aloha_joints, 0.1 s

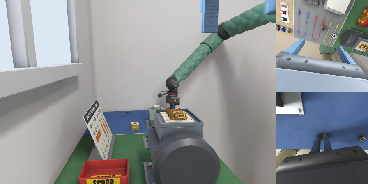R joints 32 85 -73 97 78 -50 5, 504 -710 17, -1 0 -100, 19 -98 0, 12. L joints 81 60 -76 109 88 -97 48, 734 347 432, 0 0 -100, 0 -100 0, 110. Torso joints 870. Base. Camera 861 558 389, -10 -98 -16, -99 11 -3
[1.410, 1.052, -1.319, 1.907, 1.529, -1.699, 0.842, 1.00, 0.558, 1.482, -1.274, 1.699, 1.361, -0.877, 0.093, 0.11, 0.870, 0.000, 0.000, 0.000]

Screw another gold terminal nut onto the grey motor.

[1.410, 1.053, -1.319, 1.908, 1.529, -1.698, 0.842, 1.00, 0.577, 1.534, -1.247, 1.765, 1.382, -0.920, 0.031, 0.00, 0.870, 0.000, 0.000, 0.000]
